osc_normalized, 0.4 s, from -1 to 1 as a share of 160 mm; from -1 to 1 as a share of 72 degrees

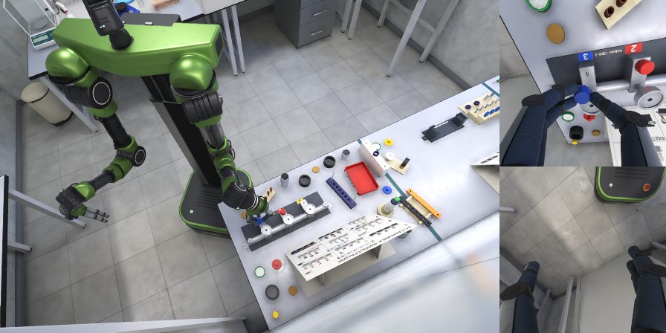R 445 -326 109, 0 0 -100, -15 99 0, 126, tips 0 -75 146, 12 74 147, -12 74 147. L 315 436 114, 16 5 -99, -37 93 -1, 16, tips 0 18 145, 12 -15 146, -12 -15 146. Base. Camera 639 586 1218, -45 -19 -87, -22 97 -10

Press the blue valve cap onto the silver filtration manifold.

[0.000, 0.000, 0.000, 0.000, 0.000, 0.000, -1.00, 0.000, 0.000, 0.000, 0.000, 0.000, 0.000, 0.000, 0.000, 0.000, -0.016, 0.002, -0.078, 0.000, 0.000, 0.000, 0.98, 0.000, 0.000, 0.000, 0.000, 0.000, 0.000, 0.000, 0.000, 0.000, 0.000, 0.000, 0.000]
